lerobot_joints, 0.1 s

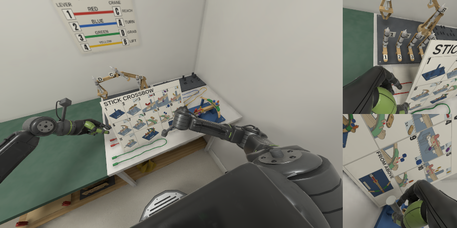R joints 28 42 -48 123 0 -103 34, 438 -277 101, 2 -55 -83, 100 1 1, 6, tips 15 33 124, 15 61 125, 7 45 63, -10 43 56, -22 42 51. L joints 56 48 -61 92 86 -60 62, 511 132 147, -32 -72 -61, -87 -4 50, 19, tips 15 -23 124, 15 -71 126, 6 -43 74, -10 -40 66, -21 -39 60. Torso joints 460. Base. Head -24 49. Camera 94 -32 626, 60 -27 -75, -41 -91 0
{"right_j1.pos": 28.1, "right_j2.pos": 42.0, "right_j3.pos": -47.7, "right_j4.pos": 123.4, "right_j5.pos": 0.2, "right_j6.pos": -102.8, "right_j7.pos": 34.0, "right_grip.pos": 6, "right_thumb_x.pos": 15.1, "right_thumb_y.pos": 32.5, "right_thumb_z.pos": 124.0, "right_index_x.pos": 15.5, "right_index_y.pos": 61.2, "right_index_z.pos": 124.9, "right_middle_x.pos": 6.8, "right_middle_y.pos": 45.0, "right_middle_z.pos": 63.0, "right_ring_x.pos": -10.4, "right_ring_y.pos": 42.8, "right_ring_z.pos": 56.2, "right_little_x.pos": -21.9, "right_little_y.pos": 41.9, "right_little_z.pos": 51.0, "left_j1.pos": 56.1, "left_j2.pos": 48.1, "left_j3.pos": -60.7, "left_j4.pos": 92.4, "left_j5.pos": 86.4, "left_j6.pos": -59.8, "left_j7.pos": 62.1, "left_grip.pos": 20, "left_thumb_x.pos": 14.9, "left_thumb_y.pos": -23.1, "left_thumb_z.pos": 124.4, "left_index_x.pos": 15.1, "left_index_y.pos": -70.9, "left_index_z.pos": 125.6, "left_middle_x.pos": 6.2, "left_middle_y.pos": -43.5, "left_middle_z.pos": 74.4, "left_ring_x.pos": -9.8, "left_ring_y.pos": -39.9, "left_ring_z.pos": 65.7, "left_little_x.pos": -21.1, "left_little_y.pos": -39.3, "left_little_z.pos": 59.9, "t1.pos": 460.1, "forward.pos": 0.0, "left.pos": 0.0, "turn_left.pos": 0.0, "pan.pos": -24.1, "tilt.pos": 48.7}

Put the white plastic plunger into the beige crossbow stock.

{"right_j1.pos": 28.1, "right_j2.pos": 42.0, "right_j3.pos": -47.7, "right_j4.pos": 123.4, "right_j5.pos": 0.2, "right_j6.pos": -102.8, "right_j7.pos": 34.0, "right_grip.pos": 0, "right_thumb_x.pos": 15.8, "right_thumb_y.pos": 43.5, "right_thumb_z.pos": 121.0, "right_index_x.pos": 16.6, "right_index_y.pos": 50.6, "right_index_z.pos": 121.3, "right_middle_x.pos": 6.8, "right_middle_y.pos": 45.1, "right_middle_z.pos": 63.0, "right_ring_x.pos": -10.7, "right_ring_y.pos": 43.0, "right_ring_z.pos": 56.1, "right_little_x.pos": -21.5, "right_little_y.pos": 41.9, "right_little_z.pos": 50.9, "left_j1.pos": 56.2, "left_j2.pos": 47.3, "left_j3.pos": -61.0, "left_j4.pos": 92.4, "left_j5.pos": 85.6, "left_j6.pos": -59.6, "left_j7.pos": 63.0, "left_grip.pos": 14, "left_thumb_x.pos": 14.9, "left_thumb_y.pos": -28.1, "left_thumb_z.pos": 124.4, "left_index_x.pos": 15.1, "left_index_y.pos": -64.9, "left_index_z.pos": 125.6, "left_middle_x.pos": 6.1, "left_middle_y.pos": -43.5, "left_middle_z.pos": 74.6, "left_ring_x.pos": -9.8, "left_ring_y.pos": -39.9, "left_ring_z.pos": 65.7, "left_little_x.pos": -21.7, "left_little_y.pos": -39.1, "left_little_z.pos": 59.2, "t1.pos": 460.1, "forward.pos": -0.1, "left.pos": 0.0, "turn_left.pos": 0.0, "pan.pos": -24.1, "tilt.pos": 48.7}
